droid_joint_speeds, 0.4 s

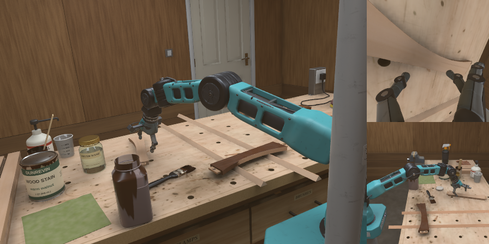R joints -22 64 42 6 48 1, 739 265 49, 44 10 -89, 86 24 45, 69, tips 0 -43 122, 19 82 112, 0 41 123, -19 82 112. Camera -331 564 456, 88 -39 -29, -43 -90 -9

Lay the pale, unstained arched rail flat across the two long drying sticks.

[0.00, -0.05, 0.10, -0.01, -0.15, 1.40, 0.34, 0.000, 0.000, 0.000, 0.000, 0.000, 0.000, 0.000, 0.000, 0.000, 0.000, 0.000, 0.000]
